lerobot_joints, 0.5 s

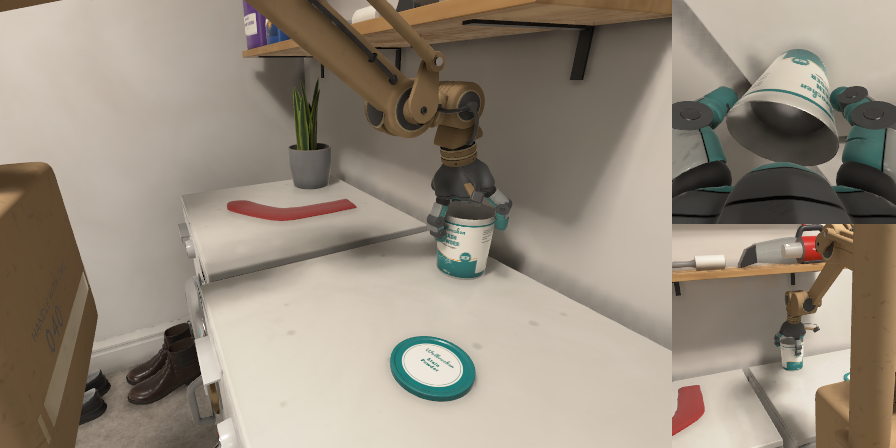R joints 3 77 126 1 75 -123, 813 -35 958, 27 0 -96, -48 86 -13, 101, tips 0 -61 119, 53 30 120, -53 30 120. Torso joints 288. Camera 310 -513 1218, 40 83 -38, 90 -44 -2
{"j1.pos": 2.8, "j2.pos": 76.9, "j3.pos": 126.2, "j4.pos": 0.8, "j5.pos": 74.6, "j6.pos": -123.0, "grip.pos": 76, "thumb_x.pos": 0.0, "thumb_y.pos": -61.4, "thumb_z.pos": 119.3, "index_x.pos": 52.8, "index_y.pos": 30.5, "index_z.pos": 119.6, "middle_x.pos": -52.6, "middle_y.pos": 30.4, "middle_z.pos": 119.5, "t1.pos": 288.0}

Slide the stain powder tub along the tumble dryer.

{"j1.pos": 2.8, "j2.pos": 74.1, "j3.pos": 129.3, "j4.pos": 1.1, "j5.pos": 70.5, "j6.pos": -123.2, "grip.pos": 100, "thumb_x.pos": 0.0, "thumb_y.pos": -78.7, "thumb_z.pos": 119.5, "index_x.pos": 68.0, "index_y.pos": 39.7, "index_z.pos": 119.9, "middle_x.pos": -67.7, "middle_y.pos": 39.5, "middle_z.pos": 119.9, "t1.pos": 288.0}
